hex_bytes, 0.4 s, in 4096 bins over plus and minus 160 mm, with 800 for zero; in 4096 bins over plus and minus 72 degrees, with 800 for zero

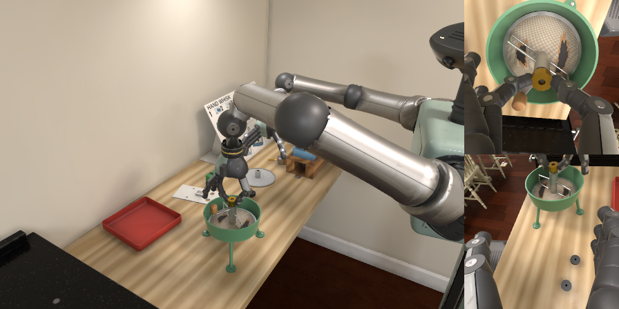R 95 556 1056, -23 48 -84, -96 5 29, 126, tips 0 -75 145, 23 74 147, 0 74 147, -23 74 147. L -4 594 848, -1 100 0, 86 0 -51, 19, tips 0 19 144, 23 -78 145, 0 -17 146, -23 -78 145. Camera 771, 0 47 88, 100 1 0

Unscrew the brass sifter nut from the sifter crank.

7FF8007FE8008008000008008008008008008008008008008008008008038007FC8028017DAF7A80083582B8008008008007CD849800800800
